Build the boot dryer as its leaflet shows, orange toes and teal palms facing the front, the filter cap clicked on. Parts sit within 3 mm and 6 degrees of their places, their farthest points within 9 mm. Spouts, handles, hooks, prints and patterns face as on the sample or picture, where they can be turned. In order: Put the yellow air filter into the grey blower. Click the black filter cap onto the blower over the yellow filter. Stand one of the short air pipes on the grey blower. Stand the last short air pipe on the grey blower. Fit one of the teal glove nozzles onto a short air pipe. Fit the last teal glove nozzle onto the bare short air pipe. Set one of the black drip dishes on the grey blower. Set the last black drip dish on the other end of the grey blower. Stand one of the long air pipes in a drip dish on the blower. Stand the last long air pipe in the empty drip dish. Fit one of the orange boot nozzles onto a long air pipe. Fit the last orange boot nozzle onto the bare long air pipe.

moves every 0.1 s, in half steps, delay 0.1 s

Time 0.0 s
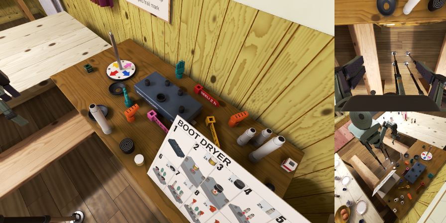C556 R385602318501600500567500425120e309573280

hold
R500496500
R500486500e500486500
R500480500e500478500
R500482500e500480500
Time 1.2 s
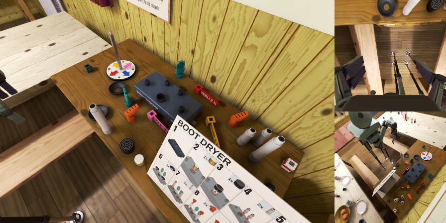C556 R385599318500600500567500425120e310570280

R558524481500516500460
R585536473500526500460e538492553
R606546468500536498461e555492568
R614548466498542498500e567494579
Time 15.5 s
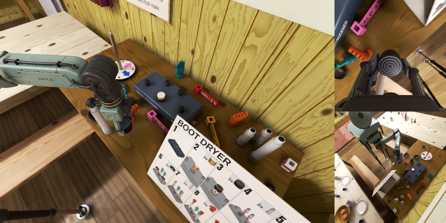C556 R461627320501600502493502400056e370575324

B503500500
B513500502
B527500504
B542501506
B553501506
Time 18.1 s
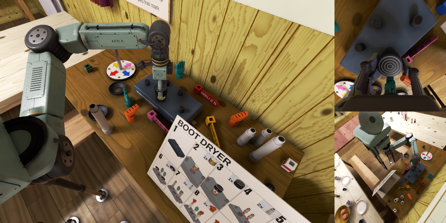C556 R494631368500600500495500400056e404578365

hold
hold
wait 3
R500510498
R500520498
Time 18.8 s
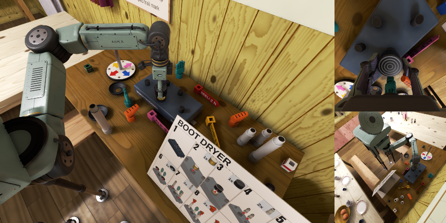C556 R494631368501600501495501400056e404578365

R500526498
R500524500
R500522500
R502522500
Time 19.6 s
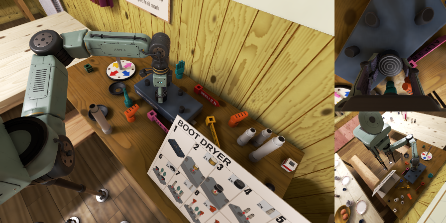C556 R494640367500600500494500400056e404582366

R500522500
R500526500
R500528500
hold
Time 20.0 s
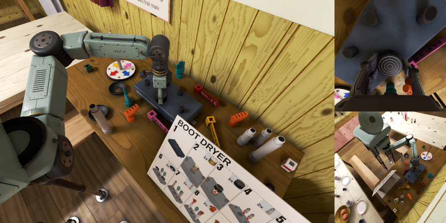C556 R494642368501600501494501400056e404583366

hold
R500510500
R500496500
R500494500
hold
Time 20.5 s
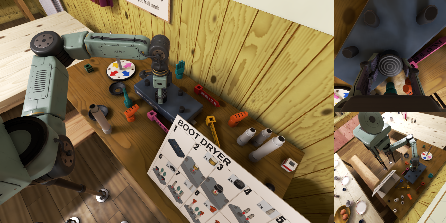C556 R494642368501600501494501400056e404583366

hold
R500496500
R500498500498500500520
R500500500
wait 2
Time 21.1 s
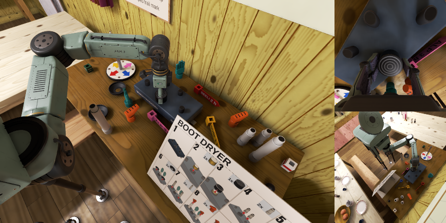C556 R494641368501600501494501400061e404583366

hold
hold
R500496500
R500478500
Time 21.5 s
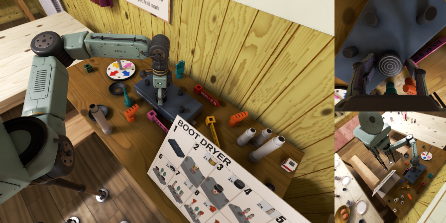C556 R494642368501600500494500400076e404583366

R502456498500500500489e503474493
R511438494502502500500e511464492
R524430488502504498500e523464494
R553434474499506496500e544470499
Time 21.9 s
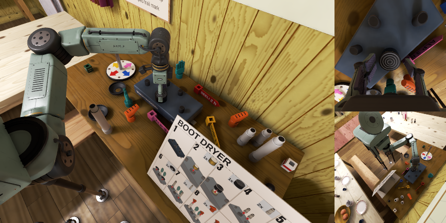C556 R495634367501600500494500400070e405579365

R577448460497508492500e565480502
R597464449498510490500e581486502
R605472444498510488500e587490499
R612480440498512488500e593496498
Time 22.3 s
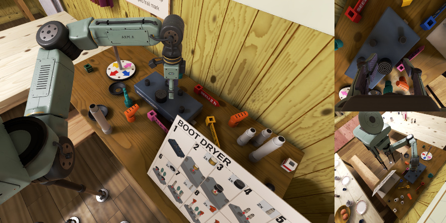C556 R509623360505600499489500401065e417574365

R612486440498512488500e594500494
R610492441498512488500e591502488
R610492441498510488500e593506484
R612494440496510488500e596506477
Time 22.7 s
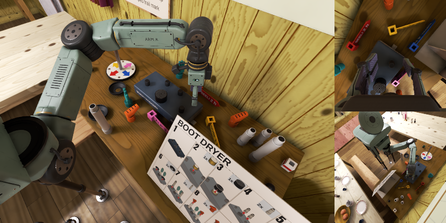C556 R532619348513599497480500402065e436573364

R610496441497510490500e595506471
R612498440498508490500e598508465
R612500440498508490500e599510459
R610506441499506492500e596510451
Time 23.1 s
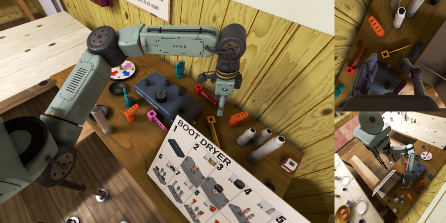C556 R555618335518598494474499404065e457575357

R608512441499506494500e594512443
R597518447501504494500e583516445
R584526455e569522449
R560526471499502496500e551518462
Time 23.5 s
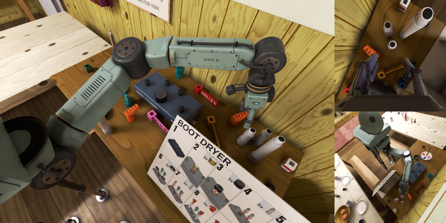C556 R579620322522597492469499405065e480578343

R538520482
R516510496
hold
R500502502
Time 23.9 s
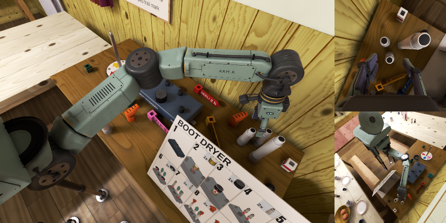C556 R585623318523597491468499405065e484580340

hold
hold
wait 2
R500516502
R498536502502498500500
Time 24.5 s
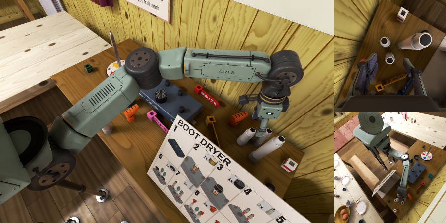C556 R586624318523597492469499405065e484580340

R498558502
R498566502
R498566502e496528513
R498562500500500500494e494524511
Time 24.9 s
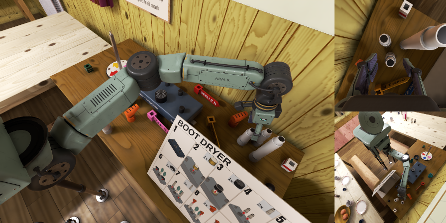C556 R585636319523597493469500405065e483586343

R500546500e495518507
R500530500
R500512500
hold
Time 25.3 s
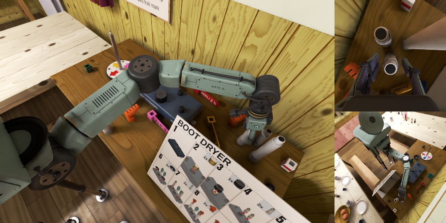C556 R585644319523597493469500405059e483589344

R500500500
R500500500500500500462
hold
hold
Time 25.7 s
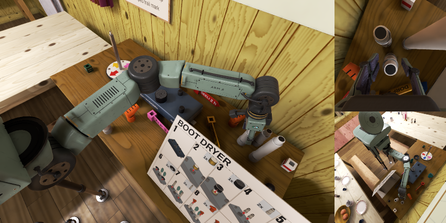C556 R585644319523597493469500405055e483589344

hold
hold
hold
hold
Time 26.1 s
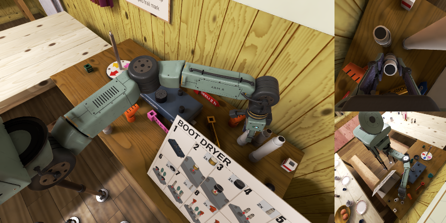C556 R585644319523597493469500405032e483589344

hold
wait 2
R490480502
R477458506
R452436515
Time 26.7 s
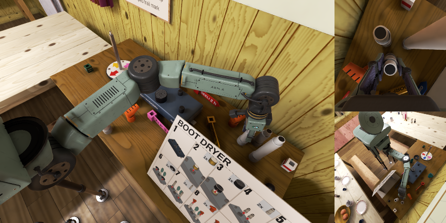C556 R585643319523597493469500405032e482589344

R427426527e435454540
R411424542e416452547
R403426553e408460548
R402436563e406472545
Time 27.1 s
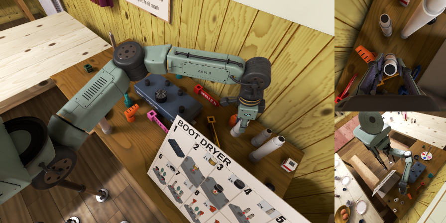C556 R569627325524597493470501405032e465579354

R402444574e403474539
R403454580e402484535
R404460586e402492531
R407470591e405500527
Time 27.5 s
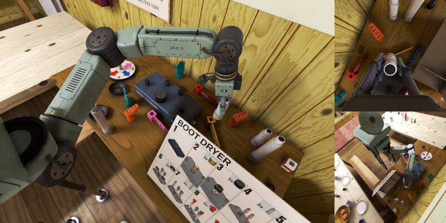C556 R549616340524597493470501405032e445575362

R409482595e410508522
R410494599e412512518
R412504600e417520515
R421516595e427522511
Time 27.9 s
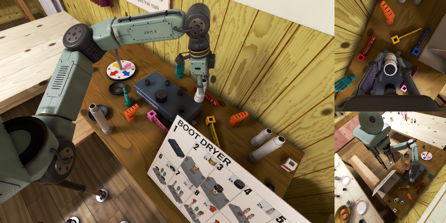C556 R533613357524597493469501405032e431577365

R434526583500502502500e438524507
R456530555e460520504
R473526534e478516503
R488514514e488508502
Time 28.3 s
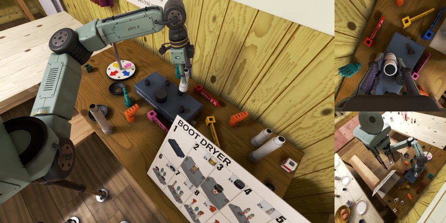C556 R519618374523597492469500405032e417582367

Re496502501
hold
hold
hold
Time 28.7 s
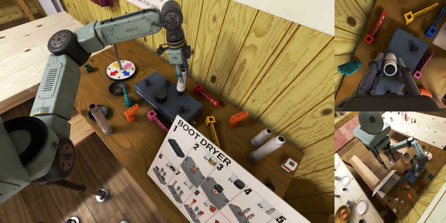C556 R518619375523597493469500405032e417582367

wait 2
R500510500
R502520498500498498500
R502524498
R500522500
R498520500
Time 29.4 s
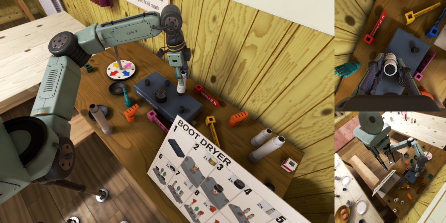C556 R518623375524597493469500405032e416585368

R500520500
R500520500
R502528502e496506501
R502534502
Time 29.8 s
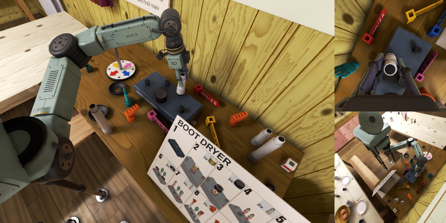C556 R518625375524597493469501405032e416586368

R502536500
R502540500
R502538500
R502532500
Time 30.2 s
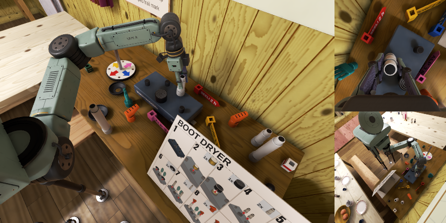C556 R518628375524597493470501405032e415587368

hold
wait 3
R502512500
R502502500498500502520
R502500500
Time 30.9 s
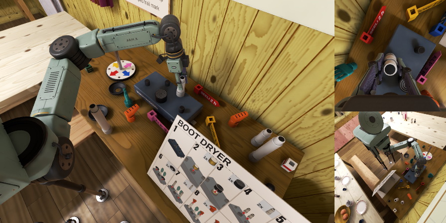C556 R518629375524597493470501405032e415588368

hold
hold
hold
hold
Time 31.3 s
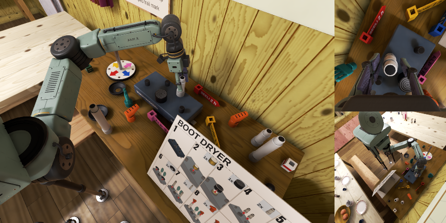C556 R518629375524597492470500405052e416588368

R500496500
R500476500
R500450500500500500513e505472495
R500424500e507458491
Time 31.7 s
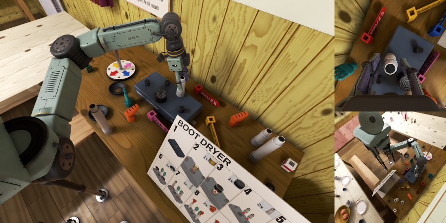C556 R518626375524597492469500405052e416587368

R504408497e517452489
R524416484500504500500e535456489
R549434466500506498500e553464490
R579458447500508498500e575474489
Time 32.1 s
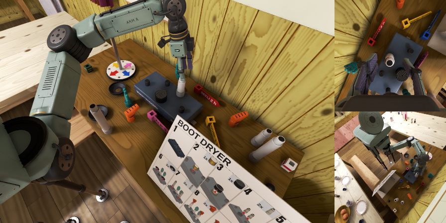C556 R521609373524597492468500405065e420578366

R599472434498508498500e593480486
R608490427498512498500e601492483
R608500427497514496500e600500479
R610510425497516494500e597508475
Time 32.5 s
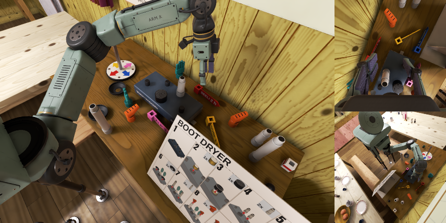C556 R541604360524596489461499408065e438574363

R610514425495518491500e595514473
R610520425494522489500e592522470
R610524425494524489500e592526464
R608526425494524487500e591530460
